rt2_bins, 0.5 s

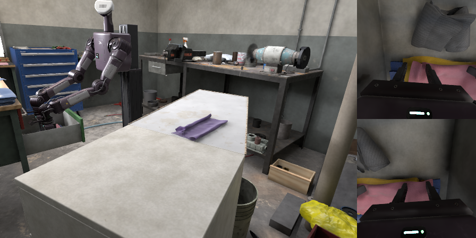R 560 -87 503, 0 8 -100, 1 -100 -8, 49. L 558 101 504, 0 -8 -100, 1 -100 8, 49. Base. Camera 819 1631 1160, -63 -69 -34, -75 66 4

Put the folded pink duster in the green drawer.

0 128 128 137 126 127 128 141 128 128 137 130 128 128 141 128 128 128
